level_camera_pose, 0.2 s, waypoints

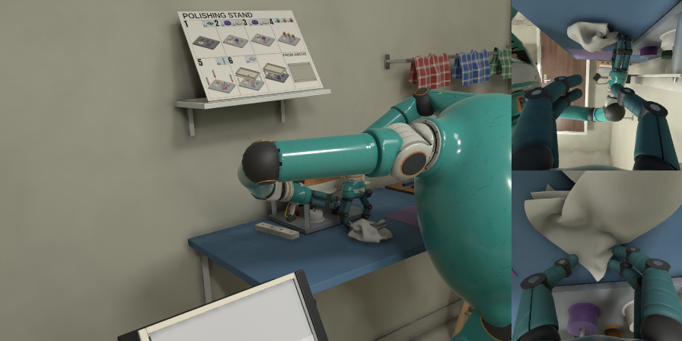R 290 541 1574, 0 100 0, -87 0 -49, 45, tips 0 -36 145, 12 30 146, -12 23 146. L 179 410 1420, 79 36 49, -53 0 85, 41, tips 0 30 146, 12 -29 147, -12 -29 146. Base. Camera 558, -2 21 98, 100 7 0
R572635643500600500413500451045t500500500i500500500m500500500 L545603605579536549447500585041t500500500i500500500m500500500 B500500500

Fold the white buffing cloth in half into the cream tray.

R573636644500600500413500451040t500501500i500497500m500495500 L545603605579536549447500585042
